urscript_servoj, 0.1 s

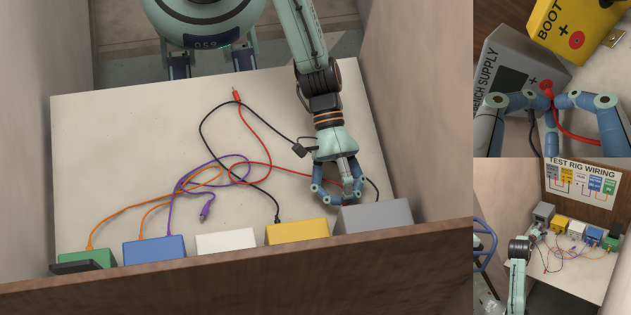R joints -23 23 113 33 -41 156, 624 186 42, 93 4 -36, -36 -3 -93, 6, tips 0 -11 131, 10 6 133, -9 5 133. Torso joints 127. Base. Camera 1126 -98 1328, -44 6 -90, 16 99 -1
servoj([-0.4040, 0.3976, 1.9741, 0.5682, -0.7113, 2.7248])
rq_move(244)
set_thumb([0.000, -0.011, 0.131])
set_index([0.010, 0.006, 0.133])
set_middle([-0.009, 0.005, 0.133])
set_torso([0.127])
set_base([0.000, 0.000, 0.0000])

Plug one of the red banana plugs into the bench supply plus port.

servoj([-0.4012, 0.4026, 1.9638, 0.5673, -0.7064, 2.7235])
rq_move(255)
set_thumb([0.000, -0.006, 0.128])
set_index([-0.001, 0.000, 0.124])
set_middle([0.003, -0.001, 0.124])
